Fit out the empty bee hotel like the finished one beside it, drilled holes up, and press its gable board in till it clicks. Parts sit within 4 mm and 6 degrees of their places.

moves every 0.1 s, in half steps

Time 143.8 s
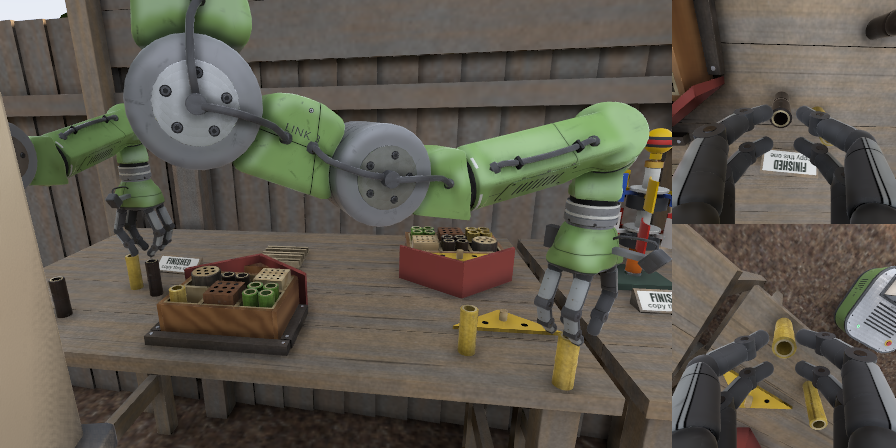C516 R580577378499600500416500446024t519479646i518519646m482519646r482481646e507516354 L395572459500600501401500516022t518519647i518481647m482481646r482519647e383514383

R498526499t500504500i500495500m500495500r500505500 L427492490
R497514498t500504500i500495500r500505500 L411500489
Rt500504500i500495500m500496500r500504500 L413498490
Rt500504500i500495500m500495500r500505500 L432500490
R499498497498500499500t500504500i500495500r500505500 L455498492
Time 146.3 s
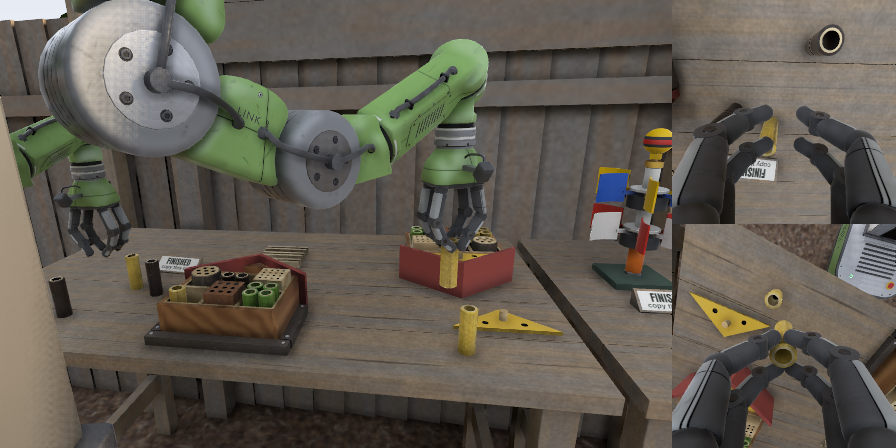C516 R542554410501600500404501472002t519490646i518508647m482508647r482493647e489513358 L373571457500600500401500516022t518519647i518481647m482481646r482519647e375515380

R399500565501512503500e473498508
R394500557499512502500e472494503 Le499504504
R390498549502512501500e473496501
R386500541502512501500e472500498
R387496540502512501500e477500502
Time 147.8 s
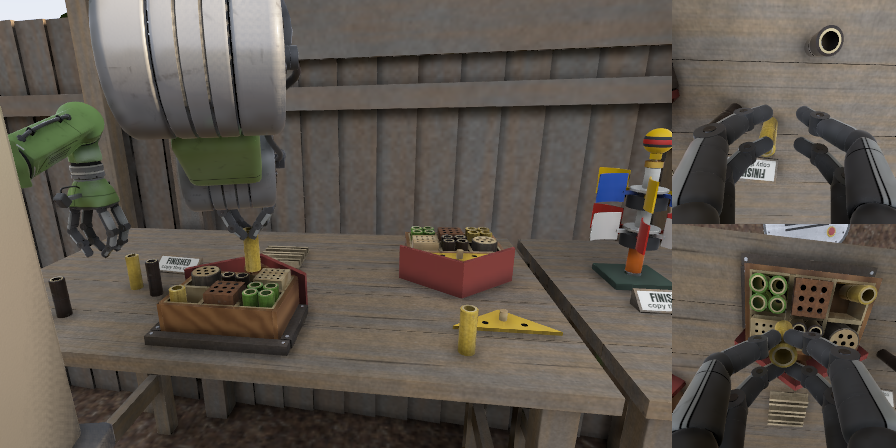C516 R456554429501600500400501505002t519490646i518508647m482508647r482493647e471514357 L373571457500600500401500516022t518519647i518481647m482481646r482519647e375516379

R394500453501512503500
R402500456499512502500
R424498466499512502500
R451498477499510502500
R476498486501506503500
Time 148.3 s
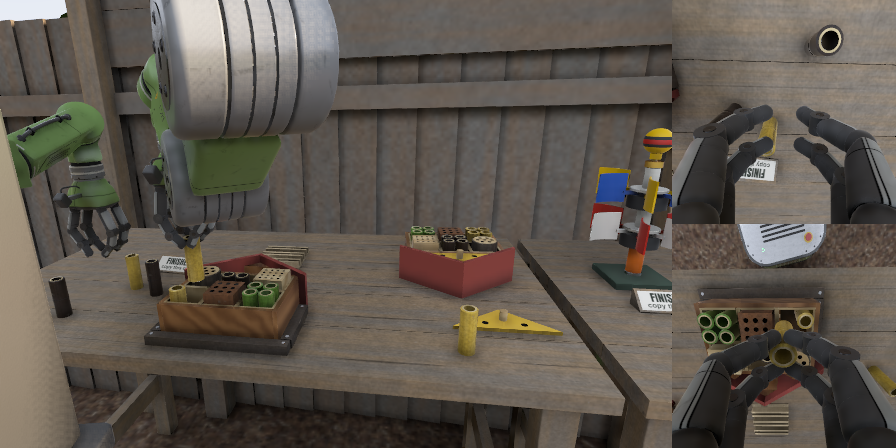C516 R434554419501600500401501515002t519490646i518508647m482508647r482493647e468517355 L373571457500600500401500516022t518519647i518481647m482481646r482519647e375515380

hold
R501500498499500502500
hold
Ri500496499m500495498
hold
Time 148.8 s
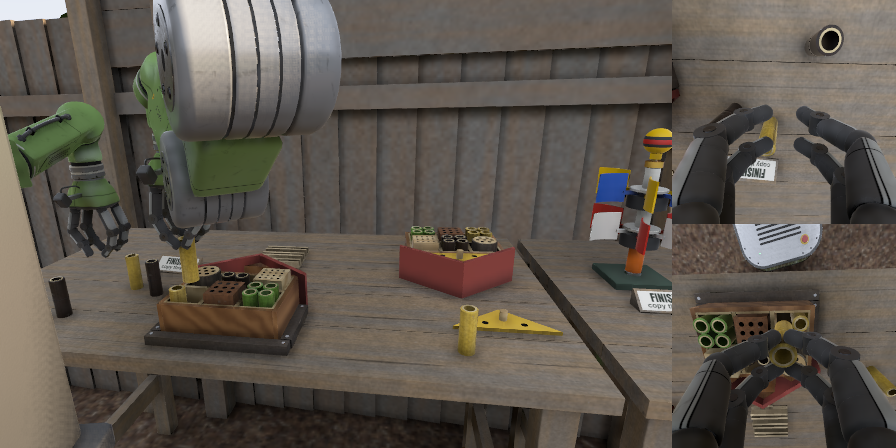C516 R433554419500600499401500516002t519490646i518508647m482507647r482493647e468517355 L373571457500600500401500516022t518519647i518481647m482481646r482519647e375515380

hold
hold
R502500497
hold
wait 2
R501510498
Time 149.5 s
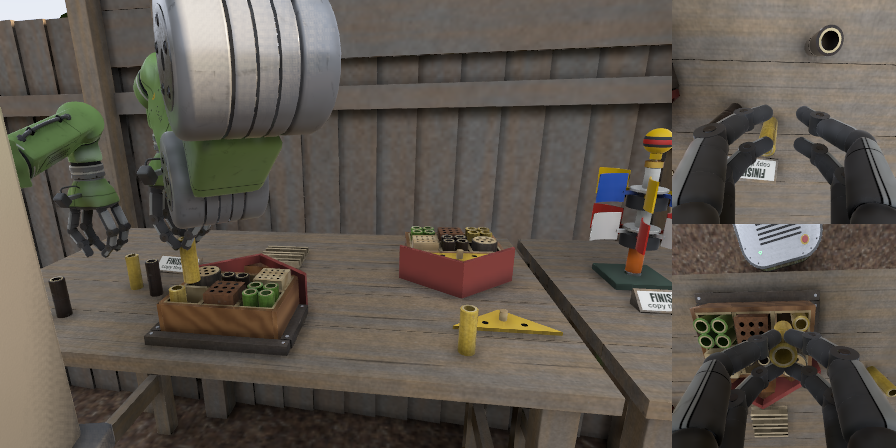C516 R433554419500600499401500516002t519490646i518508647m482507647r482493647e468517355 L373571457500600500401500516022t518519647i518481647m482481646r482519647e375515380

R499522497502500501500
R499530497e503518495
R501532498502500501500e506512492
R501538498e504518493 Le501498503
R501544496
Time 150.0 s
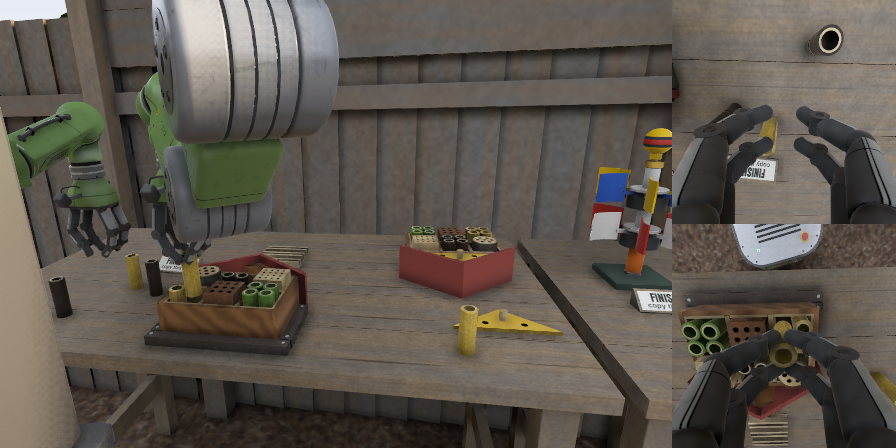C516 R433562419500600500401500516002t519490646i518508647m482507647r482493647e469521353 L373571457500600501401500516022t518519647i518481647m482481646r482519647e375515380

R499552494
R499558494
R501552496
R501538496t500502499i500497498m500496498r500504498
R501518496t500501500i500499500m500499500r500501500
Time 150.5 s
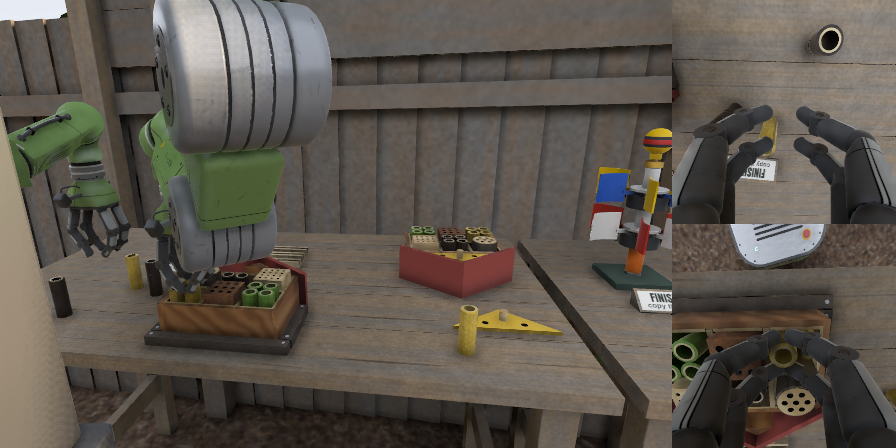C516 R433575418499600500401499516002t519490646i518508647m482507647r482493647e470528352 L373571457500600501401500516022t518519647i518481647m482481646r482519647e375515380

R501506498t500499500i500501500m500501500r500499500
R501502498t500498500i500501500m500502500r500499500
Rt500498500i500502500m500502500r500498500
Rt500497500i500503500m500503500r500498500
Rt500494500i500507500m500508500r500493500
